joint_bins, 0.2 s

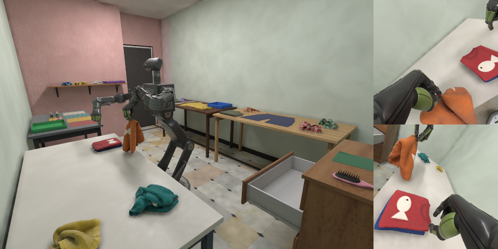R joints 60 58 -62 95 106 -57 -47, 498 -208 966, 7 16 -99, 34 93 17, 9, tips 15 30 124, 15 64 125, 7 43 74, -10 40 66, -22 39 59. L joints 84 48 -73 144 62 -103 89, 352 139 1051, -4 0 -100, -100 0 4, 0, tips 13 -40 124, 21 -51 126, 1 -51 125, -13 -47 122, -27 -49 110. Torso joints 455. Base. Camera 805 1457 1370, -58 -77 -27, -80 60 -2

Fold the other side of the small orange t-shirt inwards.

128 128 128 128 128 128 128 25 128 128 128 128 128 128 128 128 128 128 128 128 128 128 128 128 128 128 128 127 128 128 1 128 128 128 128 128 128 128 128 128 128 128 128 128 128 128 128 128 128 128
